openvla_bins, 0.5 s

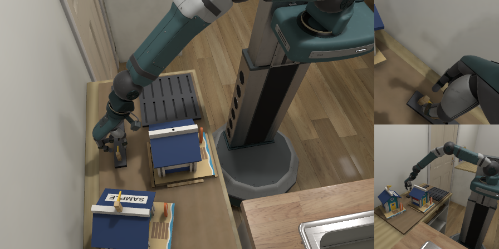R -216 70 881, 19 61 77, -96 27 2, 15, tips 15 26 124, 15 68 125, 6 44 74. Base. Camera 1741, 1 -56 -83

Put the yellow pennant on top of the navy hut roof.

126 134 137 126 131 130 38 128 128 128 128 128 128 128 128 128 128 128 128
